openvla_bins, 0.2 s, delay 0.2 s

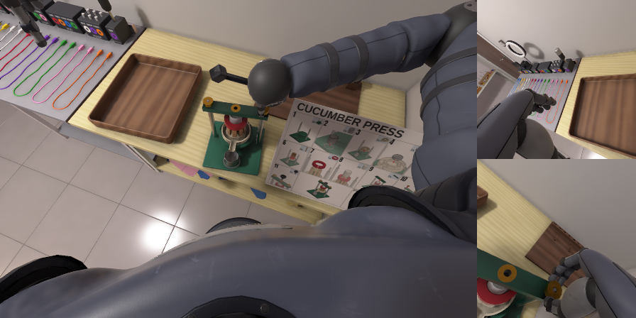R 70 -142 547, 0 40 92, 32 -87 38, 21, tips 15 27 124, 24 63 125, 6 64 125, -10 43 56, -22 42 51. L -367 -252 356, 0 40 92, 46 82 -36, 96, tips 15 12 123, 21 -106 124, 4 -106 125, -13 -107 122, -28 -104 102. Base. Head -12 66. Camera 654, 0 -41 -91

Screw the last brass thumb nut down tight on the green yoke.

128 128 128 128 116 101 79 129 125 128 128 131 128 128 130 128 128 128 128 128 128 128 128 128 128 128 128 128 255 128 128 128 128 128 128 128 128 128 128 128 128 128 128 128 128 128 128 128 128
